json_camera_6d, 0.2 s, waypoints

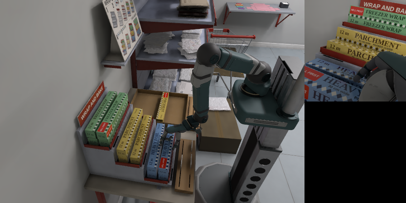R 81 236 1104, -34 93 13, -94 -33 -4, 33, tips 15 14 124, 15 80 125, 6 44 69. Base. Camera 1845, -1 -78 -62
{"arm": {"position": [0.081, 0.236, 1.104], "rotation": [-0.003, 0.135, -0.991, -0.942, -0.333, -0.043], "gripper": 0.033, "thumb": [0.015, 0.014, 0.124], "index": [0.015, 0.080, 0.125], "middle": [0.006, 0.044, 0.069]}, "base": [0.000, 0.000, 0.000]}

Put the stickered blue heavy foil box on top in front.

{"arm": {"position": [0.079, 0.235, 1.104], "rotation": [-0.002, 0.139, -0.990, -0.943, -0.331, -0.044], "gripper": 0.032, "thumb": [0.015, 0.014, 0.124], "index": [0.015, 0.080, 0.125], "middle": [0.006, 0.044, 0.071]}, "base": [0.000, 0.000, 0.000]}
